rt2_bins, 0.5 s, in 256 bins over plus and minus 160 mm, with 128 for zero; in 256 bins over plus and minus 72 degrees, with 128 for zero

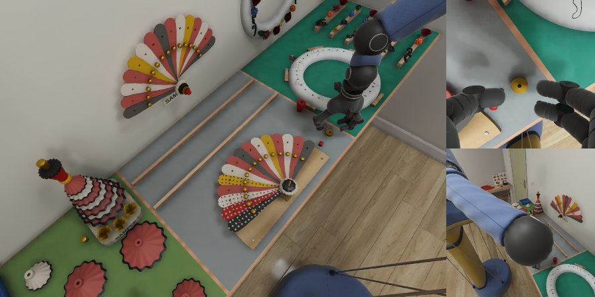R 498 -464 806, 0 0 -100, -66 -75 0, 37, tips 0 -31 159, 15 29 160, -15 29 161. Base. Camera 377 166 1590, 40 -32 -86, -72 -69 -8

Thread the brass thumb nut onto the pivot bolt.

0 128 129 120 127 127 128 193 128 128 128 128 128 128 128 128 128 128 128 128
